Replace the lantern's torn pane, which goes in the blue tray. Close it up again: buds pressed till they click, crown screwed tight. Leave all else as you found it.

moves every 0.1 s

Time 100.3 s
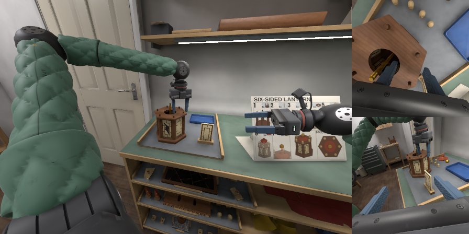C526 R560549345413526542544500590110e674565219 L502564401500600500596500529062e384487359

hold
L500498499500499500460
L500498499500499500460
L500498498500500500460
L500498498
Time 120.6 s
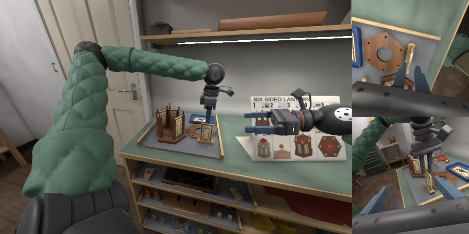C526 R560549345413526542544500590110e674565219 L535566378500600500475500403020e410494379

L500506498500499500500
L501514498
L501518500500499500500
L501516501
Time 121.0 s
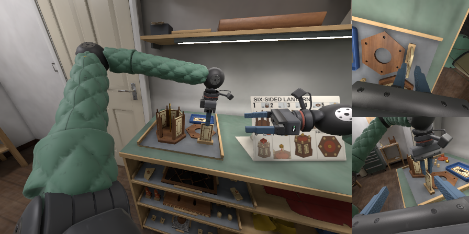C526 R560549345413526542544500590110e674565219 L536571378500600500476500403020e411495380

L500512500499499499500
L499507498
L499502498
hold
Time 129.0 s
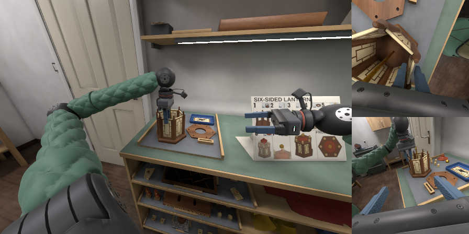C526 R561549345413526542544500590110e674565219 L485569382500600500478500402020e366554370

L499484498
L499469498500499500500e496449491
L503458499501493500500e498429487
L510458500500487500540e504422486
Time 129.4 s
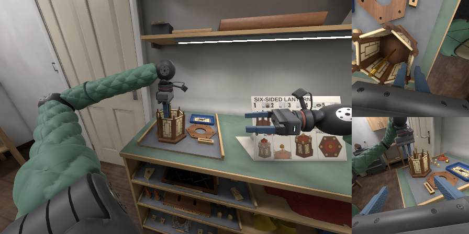C526 R561549345413526542544500590110e675565219 L485560382500600500482500402020e365538366

L520465503500482500540
L531477506500480500540
L541493508500480500531
L548504510500480499500
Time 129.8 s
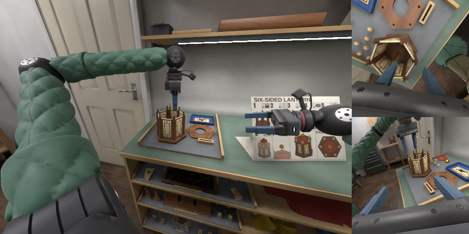C526 R561550345413526542544500590110e674566219 L497550385499600500509500400061e374505362

L552514511501480499500
L551519510501482499500
L550524509500483499500
L549527510500483499500
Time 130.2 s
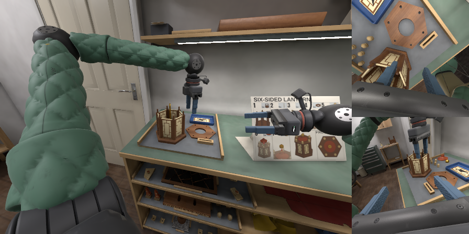C526 R560550345413526542544500590110e674565219 L518558390499600500535500406061e395484365

L548531510501483499500
L544534509501483499500
L540539507500481499500
L535544506500481499500e551507523
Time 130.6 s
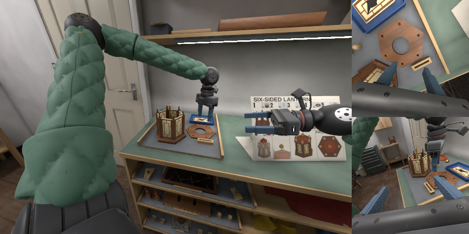C526 R560550345413526542544500590110e674565219 L537572394499600500557500418061e419476370

L524545504501483499500e536521527
L512543503501485499500
L504528501500490499500
L501511499500496499500
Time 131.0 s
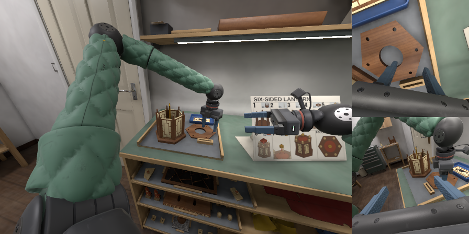C526 R560550345413526542544500590110e674565219 L544589396499600500573501431061e430481377

hold
hold
hold
hold
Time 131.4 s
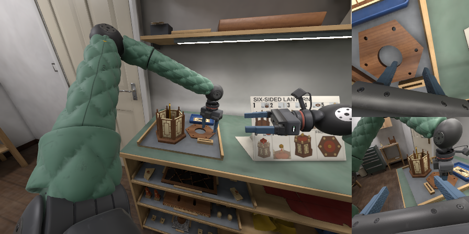C526 R560549345413526542544500590110e674565219 L544589396500600500573500432061e430481377

hold
L500498499
L500498499
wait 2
L500507499
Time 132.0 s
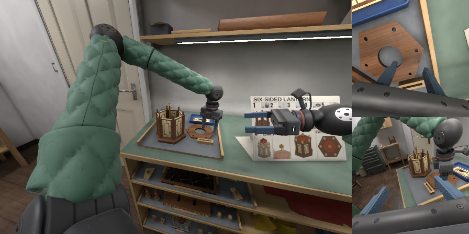C526 R560549345413526542544500590110e674565219 L544590396500600500573500432061e430481377

L500516499
L500520499
L500517499
L500512498
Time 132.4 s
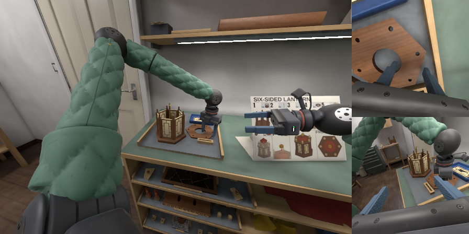C526 R560550345413526542544500590110e674565219 L544597396500600500573500432061e432483379

L500506498
L500502498
L500500499
hold
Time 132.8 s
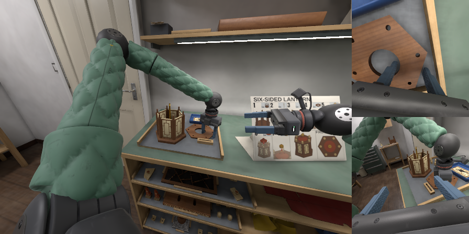C526 R560549345413526542544500590110e674565219 L544599396500600500573500432061e433484380

L500498499500500500460
L499498499500500500460
L499498499501500500460
L500499499501500500460
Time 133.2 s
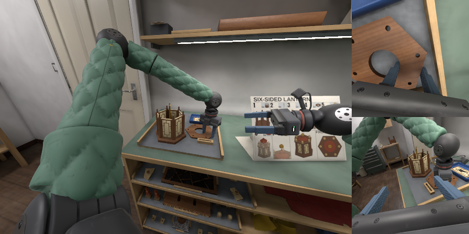C526 R560549345413526542544500590110e674565219 L544599396500600500573500432048e433484380

L500499498500500500490
L500499499500500500490
L500498499500500500490
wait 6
L500498498
hold
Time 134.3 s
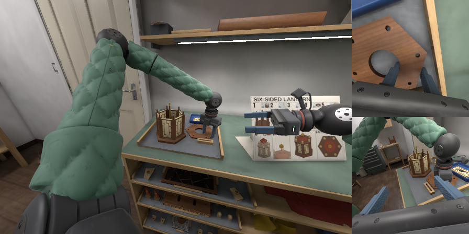C526 R560549345413526542544500590110e674565219 L544599396500600500573500432048e433484380

hold
hold
L500493499
L500486498
L500472498
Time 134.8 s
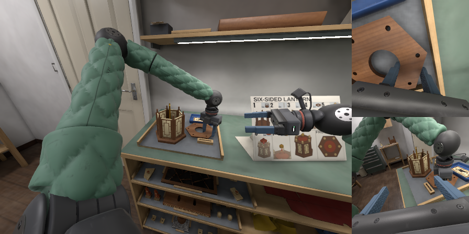C526 R560550345413526542544500590110e674565219 L544596395500600500573500432048e432483379

L500460499501500500500
L500449499
L500445499
L499444498
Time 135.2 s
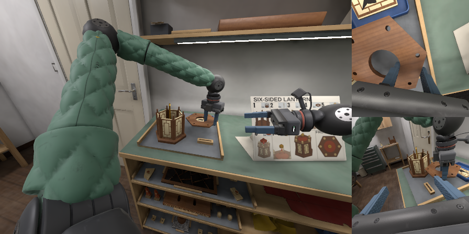C526 R560549345413526542544500590110e674565219 L544576396500600500573500432048e427478374

L500443499
L499444499
L497444498
L487447496
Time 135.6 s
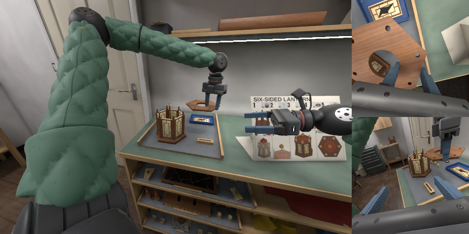C526 R560550345413526542544500590110e674565219 L543553395500600500573500432048e422473368

L474455494
L459468493
L450481491
L446488490
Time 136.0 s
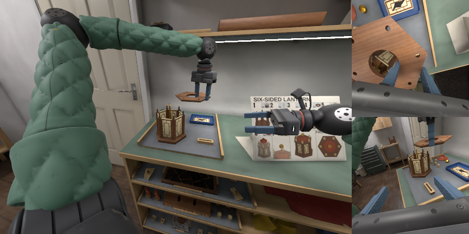C526 R560549345413526542544500590110e674565219 L526542393501600500573500432048e405475363

L446491490
L446493490
L447499490
L456516491
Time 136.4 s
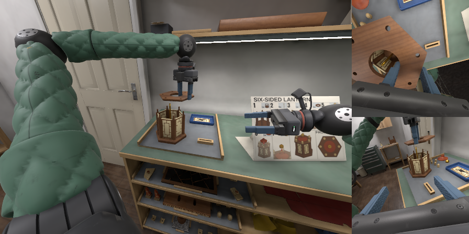C526 R560549345413526542544500590110e674565219 L505540389501600501573500432048e383488359

L468532493
L482540496
L494535498
L500521498
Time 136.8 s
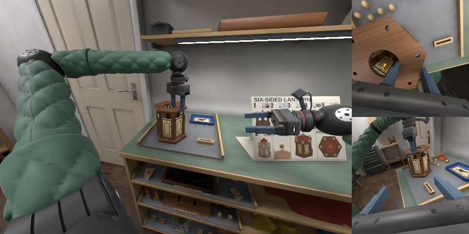C526 R561550345413526542544500590110e674565219 L498556388500600500573500432048e375502361

hold
hold
hold
hold
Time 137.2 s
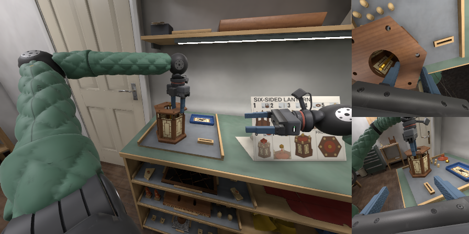C526 R560549345413526542544500590110e674565219 L498556388500600500573500432048e374503362

hold
L500499499
hold
hold
hold
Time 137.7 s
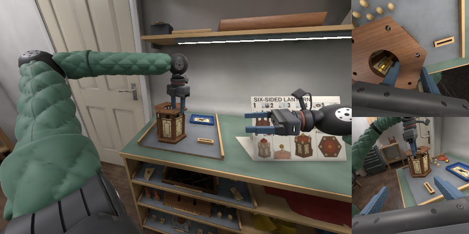C526 R560550345413526542544500590110e674565219 L498557388500600500573500432048e375503362

L499500499
L500503499500501500500
L500506498
L500508498
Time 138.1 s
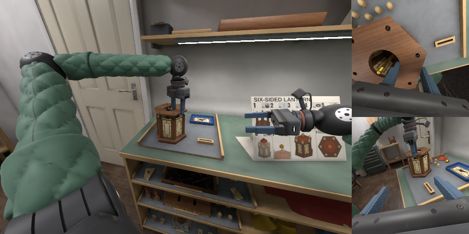C526 R560550345413526542544500590110e674565219 L498559388500600500573500431048e374504362

hold
hold
hold
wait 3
L499504499
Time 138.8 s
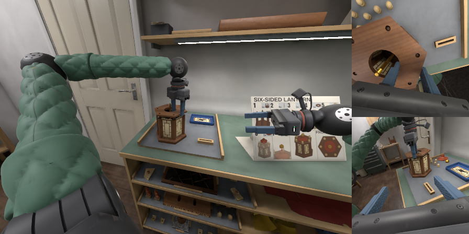C526 R560549345413526542544500590110e674565219 L498560388500600500572500431048e374505362

L499508499
L500509499e505504506
L500506498
L500503498
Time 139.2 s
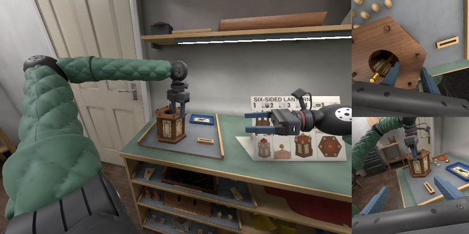C526 R560549345413526542544500590110e674565219 L498564388500600500573500431048e374507364

hold
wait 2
L499500499500500500514
hold
hold
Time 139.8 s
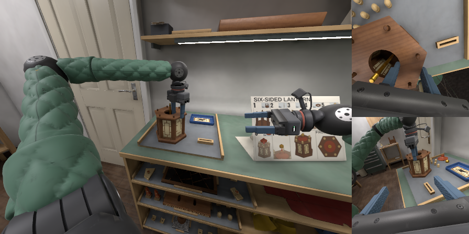C526 R560549345413526542544500590110e674565219 L498564388500600500573500431049e374507364

hold
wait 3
L500498498
hold
hold
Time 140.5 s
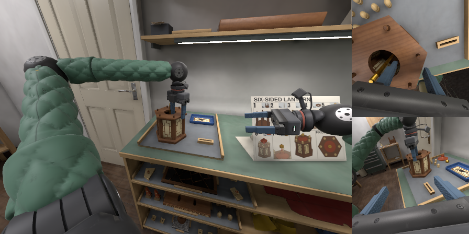C526 R560549345413526542544500590110e674565219 L498564388500600500573500431062e374507364

L500489498
L500477498
L500464498500504500500
L500455499500509500471
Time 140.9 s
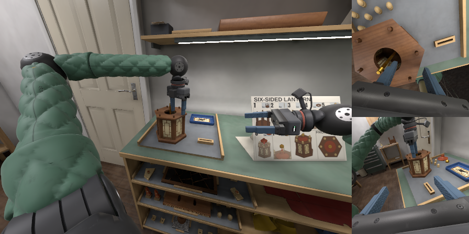C526 R560549345413526542544500590110e674565219 L499556388500600500571500430062e375504362

L500452503500512500500
L501457510500513500500
L503481525500513500500
L505507539500513501500
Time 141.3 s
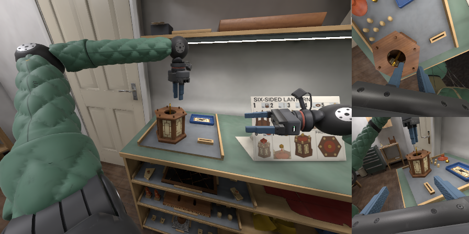C526 R560549345413526542544500590110e674565220 L499541393500600500557500418033e377498361

L506522547500512500500
L506524547501512500500
L506523546501512500500
L506523545501512500500
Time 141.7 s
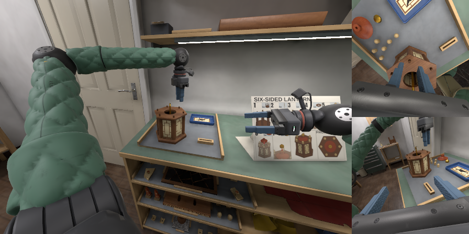C526 R560549345413526542544500590110e674565219 L501551413500600499542500409033e384500367

L506523545501512500500
L506526545501512500500
L505533535501512500500
L503542523501512499500
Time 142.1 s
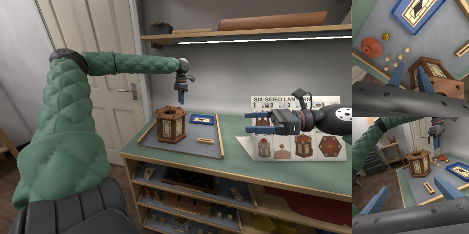C526 R560549345413526542544500590110e674565219 L504562431499600499525499403033e391501373

L500549511501512499500
L499551502501512500500
L499546498501511500500
L500539498501509500500
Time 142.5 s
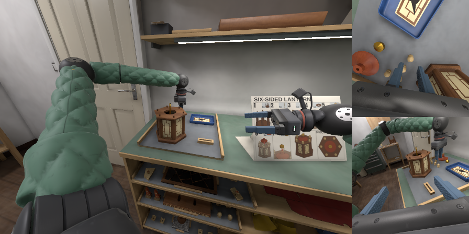C526 R560549345413526542544500590110e674565219 L504583434500600500508500400033e392509377

L500520499500505500500
L500507498
hold
hold
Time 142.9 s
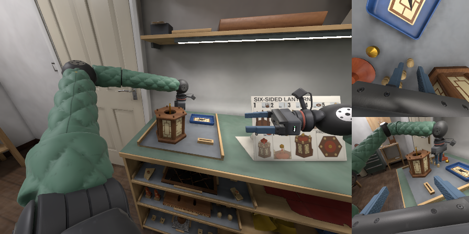C526 R560549345413526542544500590110e674565219 L504589434499600500504500400033e392510378

hold
hold
L500506499
L500513499501500499500
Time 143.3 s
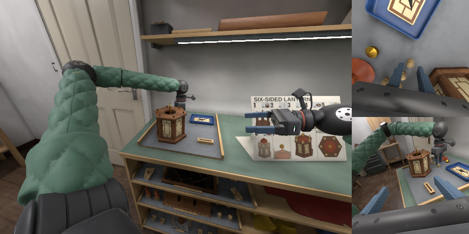C526 R560549345413526542544500590110e674565219 L504591434500600500504500400033e392511378

L499517499
L499515499
L500510498
L500506498
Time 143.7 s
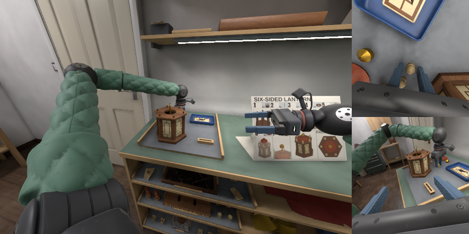C526 R560549345413526542544500590110e674565219 L504597434500600500504500400033e392513379

hold
hold
L500498499500500500467
hold
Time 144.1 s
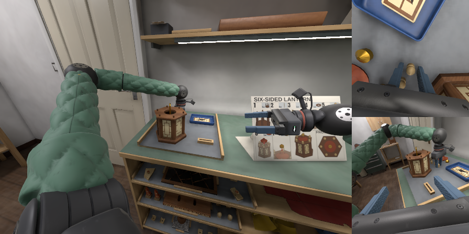C526 R560549345413526542544500590110e674565219 L504598434500600500504500400026e392513379

hold
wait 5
L499497498
hold
hold
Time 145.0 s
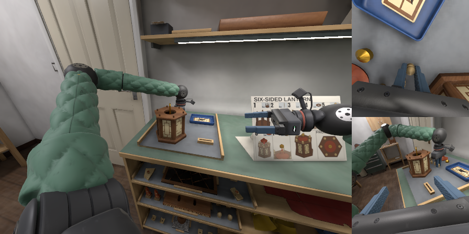C526 R560549345413526542544500590110e674565219 L504598434500600500504500400019e392513379

L500498498
hold
L500497498
L500493499
L500486499e504499502
L500471498
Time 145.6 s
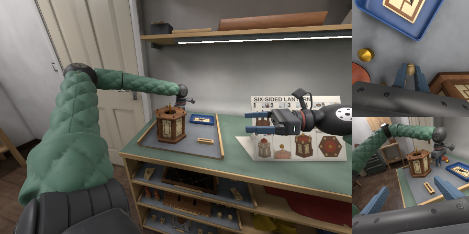C526 R560549345413526542544500590110e674565219 L504595434500600500504500400019e392513379

L499457496
L500446494
L500443491
L500443487
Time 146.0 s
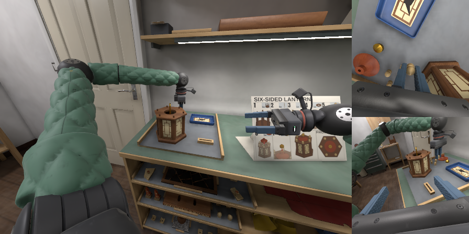C526 R560549345413526542544500590110e674565219 L504576432501600501504501400019e390508376

L500446482
L501451474
L501454465
L501465456
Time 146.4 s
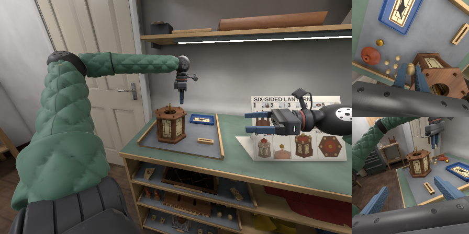C526 R560549345413526542544500590110e674565219 L504556422501600501504501400019e387502371

L501475450
L502486445
L502495446
L501509456e498504501
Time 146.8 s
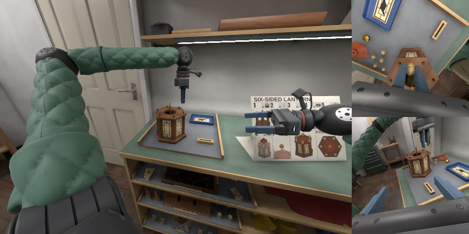C526 R560549345413526542544500590110e674565219 L505549401500600501504501400019e383500367

L501518470e500508505
L500516484
L500505494499500500500
hold
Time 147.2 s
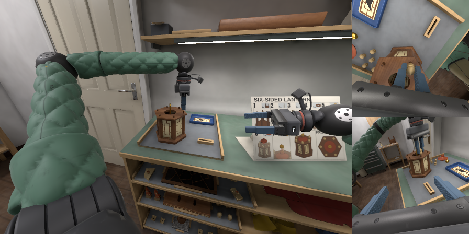C526 R560550345413526542544500590110e674565219 L506555393500600500504500400019e382504368

hold
hold
L500501498
L500504498
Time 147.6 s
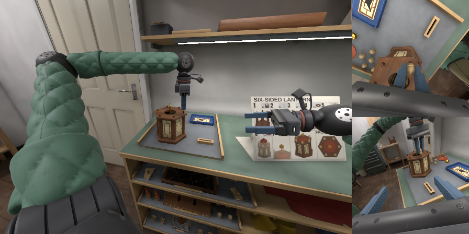C526 R560550345413526542544500590110e674565219 L506555393500600500504500400019e382504368

L500506498
L499506499
L499506499
L500507499
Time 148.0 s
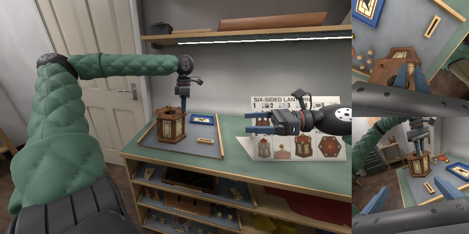C526 R560550345413526542544500590110e674565219 L506558393501600500504500400019e381505368

L500511498
L500510498
hold
L499504498
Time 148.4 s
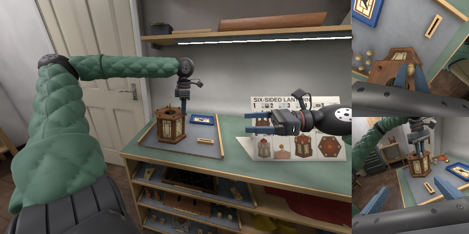C526 R560550345413526542544500590110e674565219 L506560393500600500504500400019e382505369

hold
hold
L499501498
L499499498500500501514
hold
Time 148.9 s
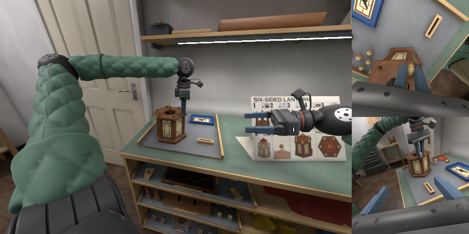C526 R560550345413526542544500590110e674565219 L506560393500600500503500400019e382505369

hold
hold
L500497498
hold
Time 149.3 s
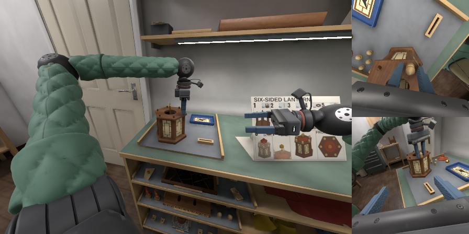C526 R560550345413526542544500590110e674565219 L506560393499600500503500400033e382505369

hold
hold
L500483499
L499468501
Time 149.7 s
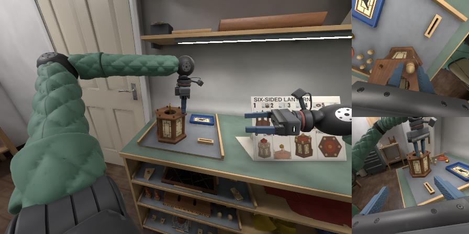C526 R560550345413526542544500590110e674565219 L506556393499600500503500400033e382504368

L496464513
L492473527
L488485540
L486495549
